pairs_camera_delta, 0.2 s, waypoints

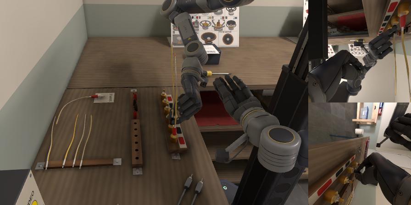R 59 49 701, -70 71 1, 50 50 -71, 0, tips 15 36 124, 16 57 126, 7 45 63, -10 43 56, -22 41 51. L 173 -51 619, -44 -82 37, -37 -21 -91, 0, tips 15 -41 123, 22 -51 126, 4 -50 125, -12 -51 122, -27 -53 109. Base. Camera 493, 3 -83 -56

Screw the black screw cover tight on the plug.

R: position x=-1 y=+0 z=+0 rotation rx=+0.1 ry=-0.1 rz=+0.1 grip=-1 thumb thumb_x=+1 thumb_y=+1 thumb_z=-1 index index_x=+1 index_y=-1 index_z=-1 middle middle_x=+0 middle_y=+0 middle_z=+0 ring ring_x=+0 ring_y=-1 ring_z=+0 little little_x=+1 little_y=+0 little_z=+0 | L: position x=+0 y=+0 z=+0 thumb thumb_x=+0 thumb_y=-2 thumb_z=-1 index index_x=-1 index_y=+3 index_z=-1 middle middle_x=+0 middle_y=+1 middle_z=+0 ring ring_x=+0 ring_y=+0 ring_z=+0 little little_x=+0 little_y=+0 little_z=+0 | base forward=+0 left=+0 turn_left=+0.0
